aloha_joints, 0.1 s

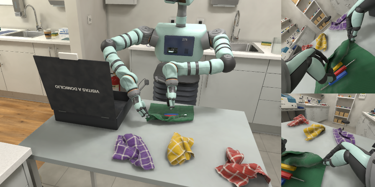R joints 80 53 -90 84 87 -24 71, 601 -109 41, -11 57 -82, 99 5 -9, 0, tips 10 35 105, 14 42 105, 5 38 53. L joints 81 25 -76 91 75 -109 137, 528 -10 58, 1 -3 -100, -96 -29 0, 12, tips 14 -22 91, 14 -57 92, 5 -36 62. Torso joints 250. Base. Camera 1502 36 598, -88 -18 -43, -20 98 1
[1.410, 0.428, -1.324, 1.587, 1.307, -1.909, 2.388, 0.15, 0.014, -0.022, 0.091, 0.014, -0.057, 0.092, 0.005, -0.036, 0.062, 1.388, 0.925, -1.572, 1.459, 1.510, -0.422, 1.237, 0.00, 0.010, 0.035, 0.105, 0.014, 0.042, 0.105, 0.005, 0.038, 0.053, 0.250, 0.000, 0.000, 0.000]

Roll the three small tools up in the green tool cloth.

[1.415, 0.460, -1.324, 1.625, 1.360, -1.973, 2.461, 0.16, 0.014, -0.021, 0.091, 0.014, -0.057, 0.092, 0.005, -0.036, 0.062, 1.388, 0.925, -1.572, 1.459, 1.510, -0.422, 1.237, 0.00, 0.014, 0.051, 0.099, 0.017, 0.027, 0.099, 0.005, 0.037, 0.053, 0.250, 0.000, 0.000, 0.000]
